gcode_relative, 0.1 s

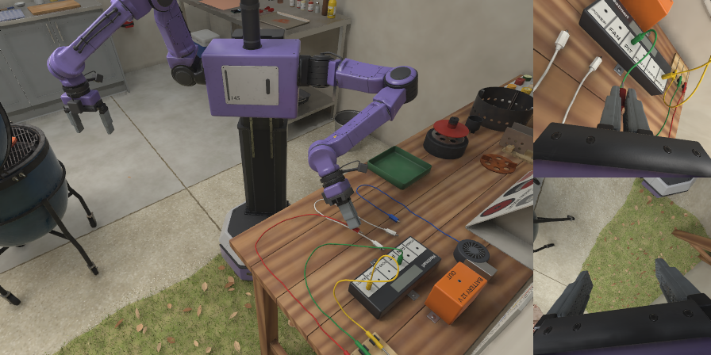R 391 -466 1097, 0 0 -100, 0 100 0, 94. L 576 351 937, 59 47 -66, 81 -37 46, 11. Base. Camera 1211 201 1644, -75 -11 -65, -12 99 -3

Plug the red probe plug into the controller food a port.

T2 G91 G1 X4.3 Y3.0 Z2.9 A-4.8 B-2.2 C4.9 S0.3
